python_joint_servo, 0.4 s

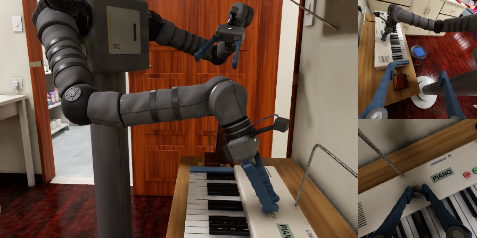R joints 43 26 -36 73 61 -87 -142, 713 -261 90, 43 7 -90, 17 -99 0, 26. L joints 54 50 -40 120 -100 92 -49, 425 87 378, -7 -76 -65, -99 -5 16, 124. Camera 840 -876 418, -49 84 -23, 86 50 0
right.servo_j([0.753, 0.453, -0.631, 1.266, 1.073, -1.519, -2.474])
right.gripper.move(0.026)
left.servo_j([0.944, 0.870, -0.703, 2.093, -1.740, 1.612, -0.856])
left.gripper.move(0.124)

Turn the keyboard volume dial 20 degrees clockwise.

right.servo_j([0.739, 0.412, -0.613, 1.283, 0.969, -1.587, -2.234])
right.gripper.move(0.000)
